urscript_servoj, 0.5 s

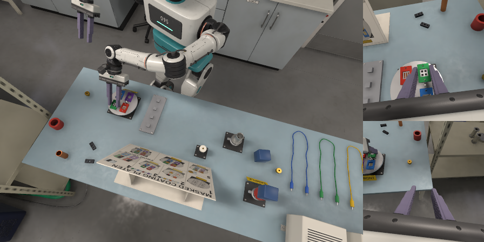R joints 83 89 -55 136 -91 82 39, 412 -318 191, 56 10 -82, 17 -99 0, 44. L joints 102 1 -106 85 -111 85 108, 561 -1 66, 53 21 -82, 37 -93 0, 33. Torso joints 285. Base. Camera 730 529 910, -34 -22 -92, -62 78 4
servoj([1.4415, 1.5457, -0.9529, 2.3739, -1.5946, 1.4316, 0.6780]) # right
rq_move(168) # right
servoj([1.7756, 0.0203, -1.8505, 1.4814, -1.9344, 1.4855, 1.8868]) # left
rq_move(190) # left
set_torso([0.285])
set_base([0.000, 0.000, 0.0000])

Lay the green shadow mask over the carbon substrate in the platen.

rq_move(180) # right
servoj([1.7665, 0.0175, -1.8579, 1.4792, -1.9437, 1.4798, 1.8925]) # left
rq_move(168) # left
set_base([0.000, 0.000, 0.0002])
